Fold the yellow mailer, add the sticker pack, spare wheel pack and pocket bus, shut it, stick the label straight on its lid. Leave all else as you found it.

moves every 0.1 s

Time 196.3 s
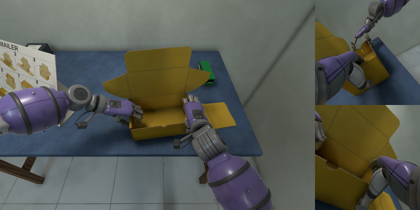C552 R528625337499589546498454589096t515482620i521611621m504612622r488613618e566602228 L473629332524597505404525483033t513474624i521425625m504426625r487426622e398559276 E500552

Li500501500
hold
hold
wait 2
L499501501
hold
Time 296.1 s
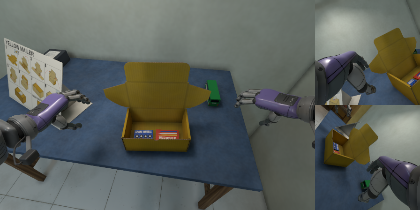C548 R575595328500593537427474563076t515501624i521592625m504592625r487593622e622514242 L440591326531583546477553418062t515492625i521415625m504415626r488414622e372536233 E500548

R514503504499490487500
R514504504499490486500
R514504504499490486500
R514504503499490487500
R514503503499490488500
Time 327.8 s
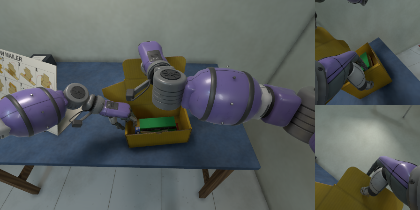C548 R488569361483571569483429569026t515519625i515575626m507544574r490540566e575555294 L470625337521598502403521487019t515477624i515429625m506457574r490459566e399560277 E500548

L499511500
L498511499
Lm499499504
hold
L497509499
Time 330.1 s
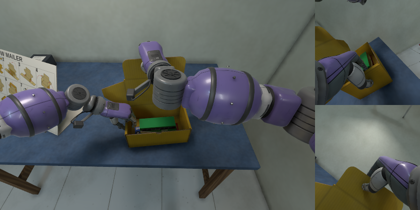C548 R488569362483571569483429569006t515530625i516559626m507544574r490540566e575555294 L470626337521598504403521487012t515473624i516436625m506456570r490459566e399559278 E500548

Rt499505500 Li500504500
Rt500509497i501489496r500500499 Li500504500
Rt502521492i504477490m500500497r500500497 Li500504500
Rt504531486i507469484 Li500504500
Rt504533485i506473485m500500497r500500497 Li500504500
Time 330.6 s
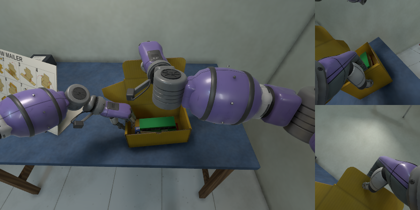C548 R488569362483571568483430569000t516533624i517550624m507544572r490540564e575555294 L470626337521598504403521487009t515473624i516442625m506456570r490459566e399559278 E500548

Ri505477487m500500497r500500497 Li500505500
Rt504533485i505478488m500500497r500500497 Li500505500
Rm500500497r500500497 Li501505500
Rm500500497r500501497 Lt501492499i501505498m500500504r500500499
Lt502481495i503515493m500500501r500500497
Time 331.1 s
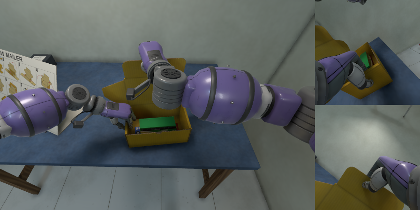C548 R488569362483571568483430569000t516534624i517550623m507544567r490540559e575555294 L470626337521598504403521487005t515472624i517449625m506456570r490459566e399559278 E500548

Rm500500497r500501498 Lt503471490i505524487m500500499
Lt503467486i505527484m500500498r500500497
Lm500500498r500500497
Rm500501498r500501499 Lt504469487m500500498r500500497
Lm500500498r500500497
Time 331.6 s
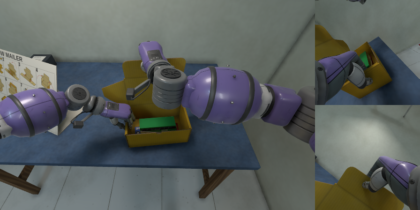C548 R488569362483571568483430569000t516534624i517550623m507544564r490542557e575554294 L469627337521598503403521487001t515468624i517450624m506454566r490459561e399559278 E500548

Lr500499497
Lt503471488m500501498
Lr500499498
R500501500503500500500
R500503496509500502500 Lm500500499r500499498
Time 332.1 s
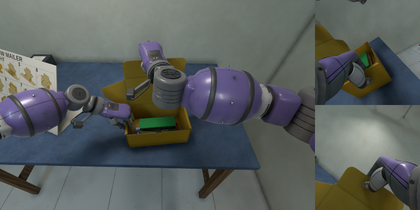C548 R489569362483571569483429569000t516534624i517550623m507545563r490542556e575555294 L469627337521598503403521487001t515468623i517450625m506455564r490458557e400559278 E500548

R500504493515500504500t504533484i504478489r500501499e503516491
R500505491517500504500e502518490
R500506491517500504500e501520490
R500506491517500504500e500520490
R500507491518500504500e498519490
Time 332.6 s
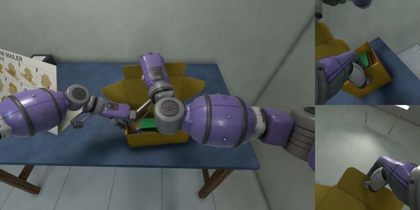C548 R489570357480548585489412546000t515535624i517551624m507545563r490543555e576564289 L469627337521598503403521487001t515468623i517450625m506454563r490457556e399560278 E500548

R500507491518500505500
R500508490517499505500
R500509490517499504500
R501511489517500504500
R501515488515500504500
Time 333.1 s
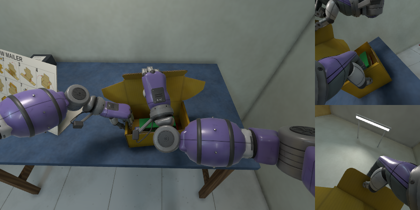C548 R489573351477519596496402518000t515535624i517551624m507545563r490543555e574573284 L469627337521598503403521487001t515468623i517450625m506454563r490457556e399560278 E500548

R500519487512500503500
R500521489507500501500t506530485i504476487e492510495
R500521492
R499513498t506525488i505474486
hold
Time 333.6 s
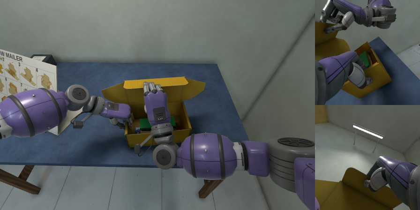C548 R490581346477507597498400506000t515540622i517552625m507545563r490543555e571578281 L469627337521598503403521487001t515468623i517450625m506454563r490457556e399560278 E500548

hold
hold
R499513502503499501500
R499522502506499502500
R499526504506499502500
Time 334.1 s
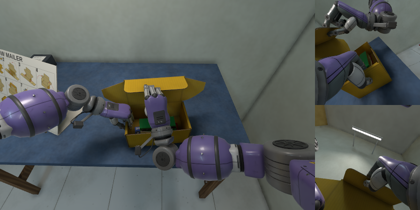C548 R490584346476501597500400501000t515539622i517551624m507545563r490543555e568580281 L469627337521598503403521487001t515468623i517450625m506454563r490457556e399560278 E500548

R498525507506500501500
R497524511506500501500t507526487i505476487
R497522512506500501500
R498514508503500501500 Lt505471488
hold
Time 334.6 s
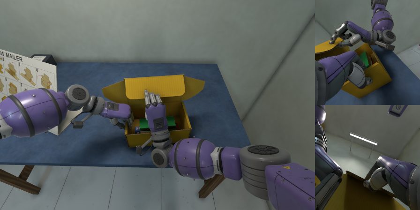C548 R489593350475487596503401488000t515538623i517551624m507545563r490543555e557584280 L469627337521598503403521487001t515468623i517450625m506454563r490457556e400560278 E500548

hold
R499497498493501498500
R499487494488501497500e527491503
R499482495486500496500
R499480497485500496500t507528486i505477488
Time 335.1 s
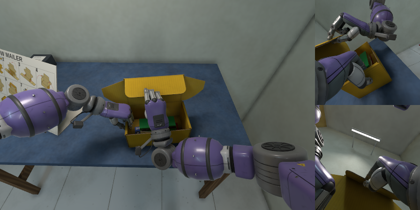C548 R489588348476501597500400501000t515538623i517550624m507545563r490543555e566581281 L469627337521598503403521487001t515468623i517450625m506454563r490457556e399559278 E500548

R500481500485500496500
R499482502485500496500
R499484503485500496500
R499486504485500496500
R499486506485499496500e509485507
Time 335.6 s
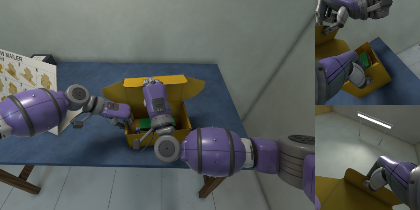C548 R489579348477529593493404529000t516539623i517551624m507545563r490543555e575575282 L469627337521598503403521487001t515468623i517450625m506454563r490457556e399559278 E500548

R499489506486499496500e507485509
R499493503491500498500e503491506
hold
R500500501500500500500
hold
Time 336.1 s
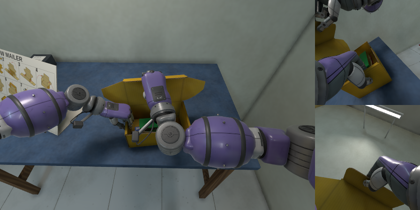C548 R489577349478542588490409541000t516539623i517551624m507545563r490543555e577571284 L469627337521598503403521487001t515468623i517450625m506454563r490457556e399559278 E500548

Rt505519492i504481491
R499501501t501507498i501493498
Rt500499500i500501500
Rt500499500
Rt501499499i500501499
Rt501498500i500502500
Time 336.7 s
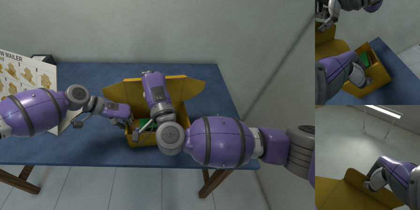C548 R489577349478542588490409541000t516537623i517553625m507545563r490543555e577571284 L469627337521598503403521487001t515468623i517450625m506454563r490457556e399559278 E500548

Rt500494500i499507500m500500502r500499502
Rt500488501i499514500m500501504r500499505
Rt499484501i498518500m500498507r500499505
Rt499489501i499513501m500499504r500499505
Rm500498505r500499505
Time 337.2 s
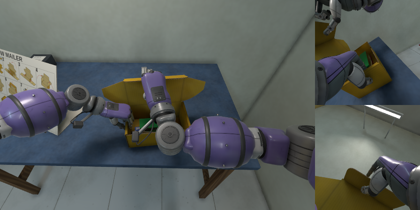C548 R489577349478542588490409541023t515521624i515573625m507544569r490541562e577571284 L469627337521598503403521487001t515468623i517450625m506454563r490457556e400559278 E500548

Ri500502500m499500505r500499504
Ri500501500r500499503
hold
Rm500500501
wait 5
R500499499
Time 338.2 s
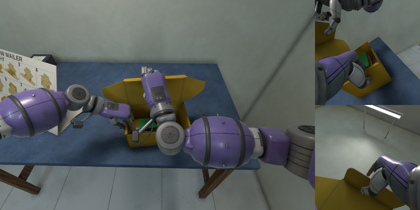C548 R489577349478542588490409541024t515520624i515574625m506543574r490540566e577571284 L469627337521598503403521487001t515468623i517450625m506454563r490457556e400559278 E500548

R501494491
R502489482499500500500
R503487478498500499500
R502488480
R501493488
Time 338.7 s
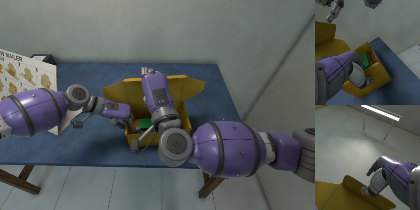C548 R490571340478544587489410543024t515520624i515574625m506543574r490540566e579571282 L469627337521598503403521487001t515468623i517450625m506454563r490457556e400559278 E500548

hold
R500500500
Re500497502
R500500501
hold
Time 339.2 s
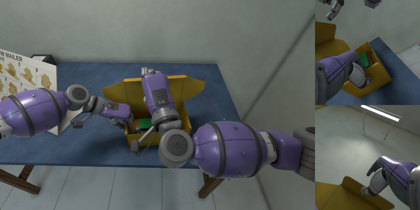C548 R490571339478544587489410542024t515520624i515574625m506543574r490540566e580571283 L469627337521598503403521487001t515468623i517450625m506454563r490457556e400559278 E500548

R503501500t500499500i500501500 Lt503478492i504521489
R520502493 Lt501492498i501507497
R539504487499500501500e539491479 Lt500501500i500499500
R548505491494498502500e547481475 Lt500502500
R547506498489496503500e548473474 L500504499t500502500i500499500
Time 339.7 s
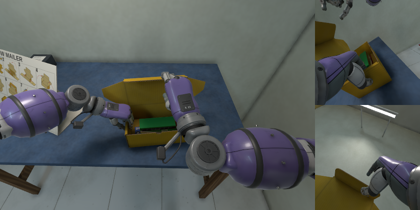C548 R507572335475549584490413548026t515519624i515575626m506543574r490540566e593566275 L469627337521598503403521487004t515470624i517447625m506454562r490457556e400560278 E500548

R545506503485496505500e546468472 L498491497t500502500i500499500
R543505505483495505500e541464470 L497477494t500505500i499493500m500500502r500501502
R543504506483495505500e537462467 L496469494499498500500t500510500i498483499m500503504r500501505
R544505506483495505500e531464466 L495472494497496500500t500513501i498475499m500501504r500501505
R544506506482495505500e526466466 L491479495494491498500t500508501i499484500m500501507r500501506
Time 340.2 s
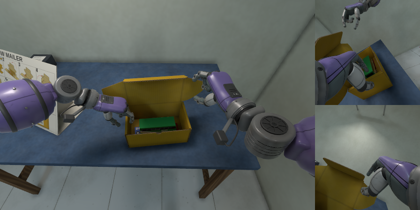C548 R531576337463569562492431572026t515519624i515576626m506543574r490540566e615547258 L467615334521598501404521482026t515482624i515425625m506456567r490459561e394553276 E500548

R542507506482495505500e519470469 L488487494491487497500t500502501i500495501m500500506r500501505
R538505509483495506500 L486488494491485497500t500499500m500500505r500501504
R534506513484496507500 L485489494490485497500m500500503
R522508518485498510500 L486491494489485497500
R511507524486499512500 L486490494490485497500
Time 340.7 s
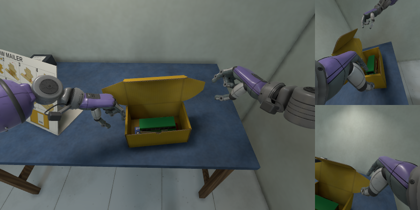C548 R547580343448577537495454589026t515519624i515576626m506543574r490540566e621536248 L460608331528596490415520452026t515482624i515424626m506456574r490460566e387548269 E500548

R506508527485499512500 L485490494490485497500
R505508526485499512500 L485490494490485497500
R505507526486500512500 L486489494490485497500
R506507527486500512500 L486489494491485497500
R508508527486501512500e476468539 L487490498492486496500
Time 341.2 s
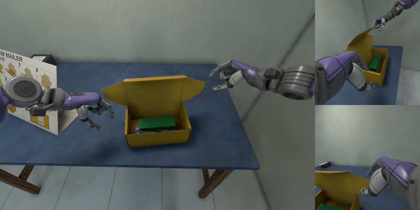C548 R549584357429569516502479598026t515519624i515576626m506543574r490540566e614525265 L452602327537591483433513427026t515482624i515424626m506456574r490460566e381543260 E500548

R509507528486501512500e474480536 L488491503492485495500
R507510526486500512500e473493534 L490492510494485493500
R506508524487500511500e475501529 L492492515496485492500
R503506515492500506500e485505517 L492492517496485491500
R501502505497500502500 L492492518496485491500
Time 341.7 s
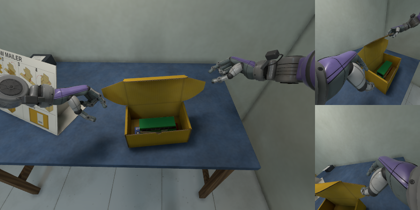C548 R552586367418557502503500600026t515519624i515576626m506543574r490540566e602520281 L448597334555583486459512410026t515482624i515424626m506456574r490460566e379541256 E500548

L492492517496484491500
L493493517496484491500
L493493517497485491500
R500501500 L494492517497485491500
L493492517496484491500
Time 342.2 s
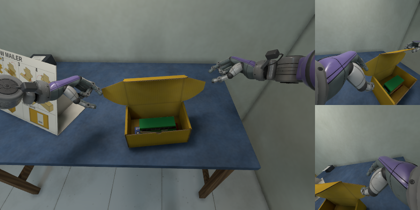C548 R552586368418557503503500600026t515519624i515576626m506543574r490540566e602520281 L445592344570571499489510401026t515482624i515424626m506456574r490460566e378541256 E500548

L493492517496484492500e500493503
L493493517496485492500e500492503
L493492517497485491500e501492505
L494494517496484491500e501488506
L494493516496485492500
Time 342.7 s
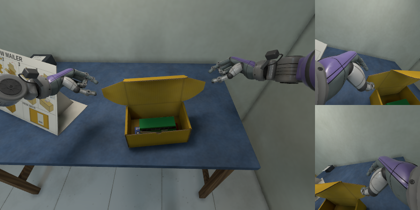C548 R552587368418557503503500600026t515519624i515576626m506543574r490540566e602520281 L442587354579559516519501402026t515482624i515424626m506456574r490460566e379537258 E500548

L496495510498491496500
hold
hold
L500501500500500500500
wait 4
R500501499
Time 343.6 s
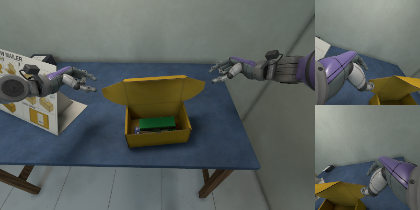C548 R552587368418557503503500600026t515519624i515576626m506543574r490540566e601520281 L441586356579557520524500403026t515482624i515424626m506456574r490460566e379533260 E500548

hold
hold
hold
R492505500 L507506503
R484511501500501500500e500513501 L515512507
R480514501e501518500 L518514508
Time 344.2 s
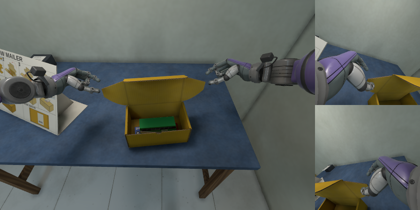C548 R549588368418557503503500600026t515519624i515576626m506543574r490540566e601523282 L443588357580557519524500403026t515482624i515424626m506456574r490460566e381532264 E500548

R481514501e498517503 L518513506
R480513501e495515505 L518513505
R482512501 L516512505
R490508500 L509508503
L503503501
